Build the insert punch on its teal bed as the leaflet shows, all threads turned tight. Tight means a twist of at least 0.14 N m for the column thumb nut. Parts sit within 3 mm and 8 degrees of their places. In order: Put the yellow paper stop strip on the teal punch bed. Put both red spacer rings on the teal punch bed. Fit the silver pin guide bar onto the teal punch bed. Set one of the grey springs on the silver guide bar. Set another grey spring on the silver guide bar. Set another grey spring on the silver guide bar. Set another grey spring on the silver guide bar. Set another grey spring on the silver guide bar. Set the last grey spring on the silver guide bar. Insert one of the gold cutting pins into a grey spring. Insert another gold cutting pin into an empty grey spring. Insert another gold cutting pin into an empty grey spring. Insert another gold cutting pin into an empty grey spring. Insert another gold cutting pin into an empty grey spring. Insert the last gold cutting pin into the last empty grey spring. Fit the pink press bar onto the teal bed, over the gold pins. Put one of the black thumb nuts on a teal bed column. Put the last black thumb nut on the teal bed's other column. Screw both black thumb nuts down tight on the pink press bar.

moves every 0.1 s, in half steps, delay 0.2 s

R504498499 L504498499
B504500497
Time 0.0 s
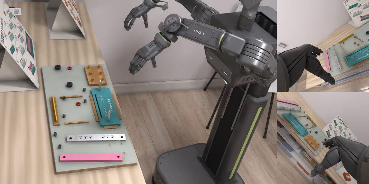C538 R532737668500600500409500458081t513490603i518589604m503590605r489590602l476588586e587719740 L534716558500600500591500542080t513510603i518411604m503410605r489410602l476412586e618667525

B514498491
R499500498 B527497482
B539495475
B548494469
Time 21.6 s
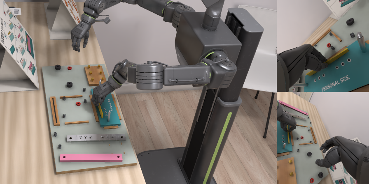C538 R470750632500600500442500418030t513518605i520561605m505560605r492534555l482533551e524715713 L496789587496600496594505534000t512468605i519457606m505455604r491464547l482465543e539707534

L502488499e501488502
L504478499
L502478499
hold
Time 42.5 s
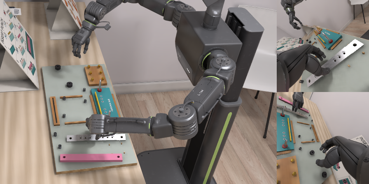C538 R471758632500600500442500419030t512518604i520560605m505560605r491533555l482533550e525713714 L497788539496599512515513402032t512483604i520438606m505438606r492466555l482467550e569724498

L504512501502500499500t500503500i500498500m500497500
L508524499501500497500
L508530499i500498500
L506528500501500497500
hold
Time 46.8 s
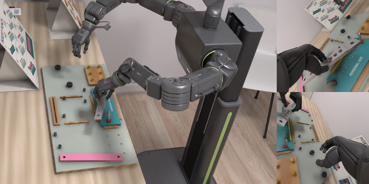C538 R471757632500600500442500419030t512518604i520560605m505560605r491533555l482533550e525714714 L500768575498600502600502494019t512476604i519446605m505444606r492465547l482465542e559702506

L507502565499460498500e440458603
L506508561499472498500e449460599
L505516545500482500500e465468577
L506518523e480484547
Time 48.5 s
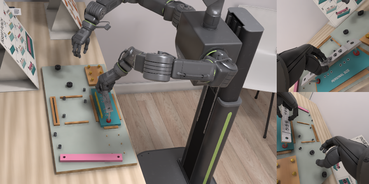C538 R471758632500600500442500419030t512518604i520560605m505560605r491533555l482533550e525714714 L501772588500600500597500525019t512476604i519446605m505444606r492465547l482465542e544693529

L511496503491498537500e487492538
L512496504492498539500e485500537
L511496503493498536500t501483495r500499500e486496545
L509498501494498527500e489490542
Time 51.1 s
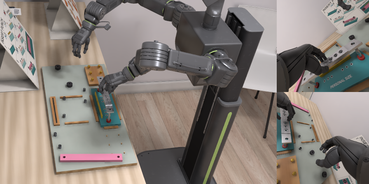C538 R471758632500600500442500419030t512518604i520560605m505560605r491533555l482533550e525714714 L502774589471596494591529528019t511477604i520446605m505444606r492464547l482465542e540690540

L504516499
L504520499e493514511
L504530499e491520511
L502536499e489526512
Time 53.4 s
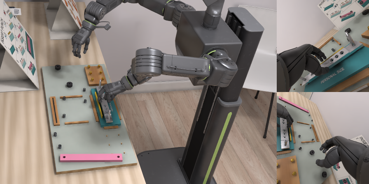C538 R471758632500600500442500419030t512518604i520560605m505560605r491533555l482533550e525713714 L502786589471596494591529528026t511481604i520443605m505441606r492464547l482465542e537699543

Lr500500504l501501505
L502488499r500500503
L502470499r500500502
L497440492e516452486
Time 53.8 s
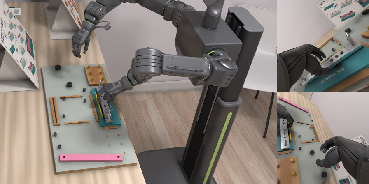C538 R471758632500600500442500419030t512518604i520560605m505560605r491533555l482533550e525713714 L502786589471596494591529528032t512483604i520439605m505438606r492466552l482467546e537699543

L490406482r500500501l500500501e530428471
L470400461r500500501e541420452
L445420438e544438437
L436454429e537466439
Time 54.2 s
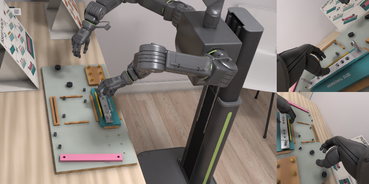C538 R471758632500600500442500419030t512518604i520560605m505560605r491533555l482533550e525714714 L501776588471596494591529528032t512483604i520439605m505438606r492465554l482467549e539693541

L445484436r500501501
L464498457
L482504477
hold
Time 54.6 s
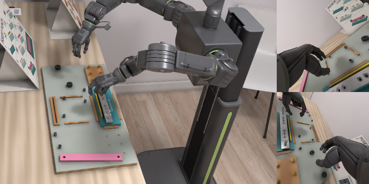C538 R471758632500600500442500419030t512518604i520560605m505560605r491533555l482533550e525714714 L492769578471596494592529528032t512483604i520439605m505438606r492466555l482467550e545686532

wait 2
L504498499
hold
Li500498501m500501499
Lt500506502i498492502m500508495
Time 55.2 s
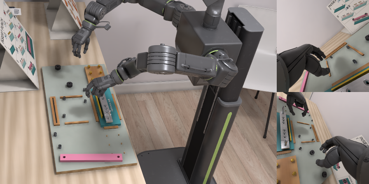C538 R471758632500600500442500419030t512518604i520560605m505560605r491533555l482533550e525714714 L490769576471596494592529528032t512483604i520439605m505438606r492466556l482467550e545686530

Lt500516501i496482501m499519483
Lt500523500i494477499m500524467
Lt501522498i495481497m501517463
Li496489497m501507475
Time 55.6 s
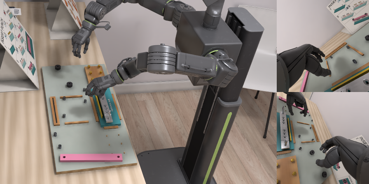C538 R471758632500600500442500419030t512518604i520560605m505560605r491533555l482533550e525714714 L490769576471596494592529528041t512493606i518426607m504451595r492466556l482467550e546686530

Lm500502491
Lm500500497
Lm500500498
L498500494499500498500t499492502i500508502
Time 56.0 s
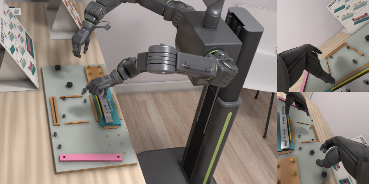C538 R471758632500600500442500419030t512518604i520560605m505560605r491533555l482533550e525714714 L490769576471596494591529528060t513510603i513411604m505464565r492466556l482467550e546686530

L480508477501500496500t499486502i500514502
L459518455501502491500t500484501i500516501e510536454
L436528429503502484500t500488500i500512500e516566429
L419536411504502482500t500491500i500510500e520584422
L409540398506502479500t500489500i500512500e519586432
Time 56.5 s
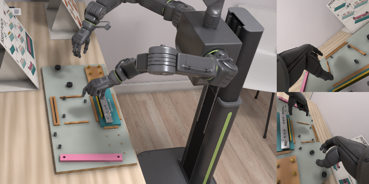C538 R471758632500600500442500419030t512518604i520560605m505560605r491533555l482533550e525714714 L488770574473596494592527528042t513499605i513424606m505464563r492466556l482467550e546688528

L405542393503502478500t500487500i500512500e508572461
L405542393503504478500i500511500e499560484
L406540395504504480500t500492500i500506500e489562499
L407538400504504482500t500499499i500505499
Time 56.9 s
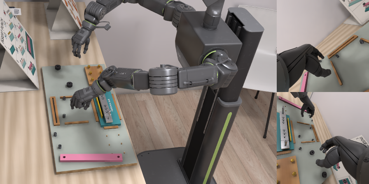C538 R471758632500600500442500419030t512518604i520560605m505560605r491533555l482533550e525714714 L475777559485599497595516527023t513486605i513437606m505464562r492466556l482467550e549700518

L416536408505502484500t500491498i501512497m500500498r500500498l500500499
L440532434504502488500t500500499i500501500m500499500r500499500l500500501
L465526459t501492498i501507498m500500499r500500499l500500499
L485516482t500502501i499494501m500500501r500500501l500500501
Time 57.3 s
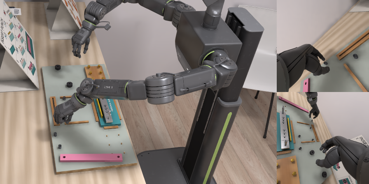C538 R471758632500600500442500419030t512518604i520560605m505560605r491533555l482533550e525714714 L460783544497600499597503525011t513479604i513446605m505464562r492466555l482467550e547709519

L496508493t500501501
hold
hold
hold
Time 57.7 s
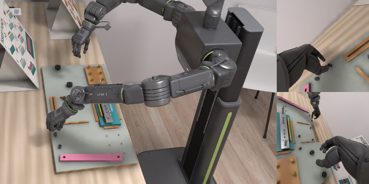C538 R471758632500600500442500419030t512518604i520560605m505560605r491533555l482533550e525714714 L456787538500600500597500525009t513476604i513446605m505463562r492466555l482467550e545713521

hold
Rt500499500i499502501
Rt500492501i498510502m499492495
Rt500482501i496520501m499482481
Rt500475500i494524499m500477466
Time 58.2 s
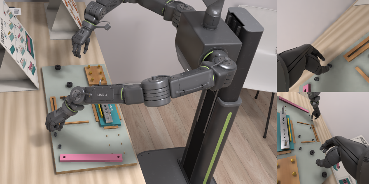C538 R471758632500600500442500419031t512518604i520561605m505560605r491533555l482533550e525714714 L456787538500600500597500525011t513477604i513444605m505463562r492466556l482467550e545713521

Rt500478498i495519497m501486466
Ri496510497m501495479
Rm501498491
Ri499503499m500499495
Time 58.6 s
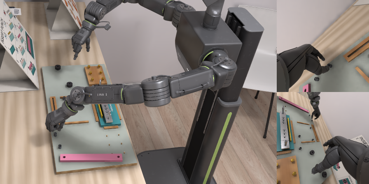C538 R471758632500600500442500419054t512495605i515586605m505537574r491533555l482533550e525714714 L456787538500600500597500525011t513477604i513444605m505463562r492466556l482467550e545713521

Rt501500500i500499500
Rt501506501i500494500 L504506501
Rt500511501i500488501 L505518503
Rt500515501i500487500 L505528503
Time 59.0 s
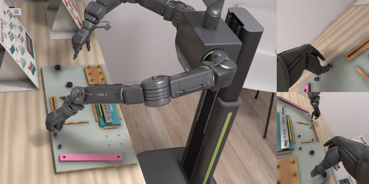C538 R471758632500600500442500419060t512490603i513587605m505536563r491533555l482533550e525714714 L456787538500600500597500525011t513477604i513444605m505463562r492466556l482467550e545713521

Rt500513500i500488500 L505528503
Rt500512500i500489500 L504522501
Rt500513500i500489500 L502514499
Rt500504500i500498500 L502508499
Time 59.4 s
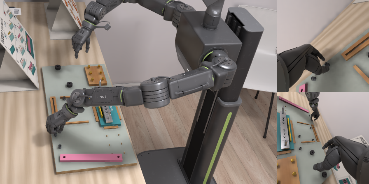C538 R471758632500600500442500419035t513505604i513570605m505536562r491533555l482533550e525714714 L456791539500600500597500525011t513477604i513444605m505463562r492466556l482467550e545715522

Rt500508499i500493499m500500498r500501499l500500499
Rt500501500i500497500m500501500r500501500l500499500
Rt500503500m500500501
Ri500498500m500500501r500500501
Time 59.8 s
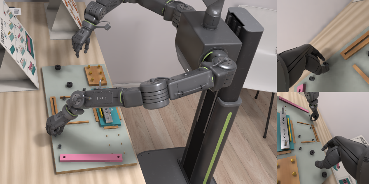C538 R471758632500600500442500419022t513515604i513562605m505537562r491534555l482533549e525714714 L456793539500600500597500525011t513477604i513444605m505463562r492466556l482467550e544717522

Rt501509499i501491499m500500499r500500499l500500499
Rt500501500i500498500m500500499r500499500l500501500
Rt500507499i500494499m500500499r500500499l500501499
Rt499498500i499505500m500500501r500500501l500500501
R503498497 L506498498
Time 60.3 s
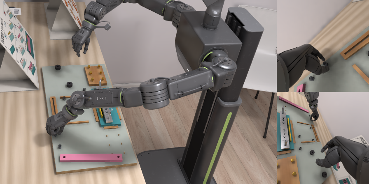C538 R471758632500600500442500419014t513520604i513556605m505537561r492534555l482533549e525714714 L456793539500600500597500525011t513477604i513444605m505463562r492466556l482467550e544717522

hold
hold
hold
hold
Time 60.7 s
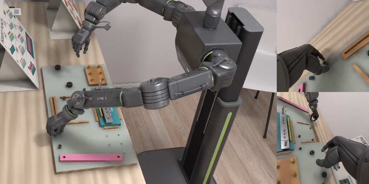C538 R471758632500600500442500419017t513519604i513560605m505537562r492534556l482533550e525714714 L456793539500600500597500525011t513477604i513444605m505463562r492466556l482467550e544717522

Lt500496500i500502500
Lt500495500i500504500
Lt500495500
Lt500496500i501504500
Lt500497500i501504500
Lt500498499i500502499l500500499
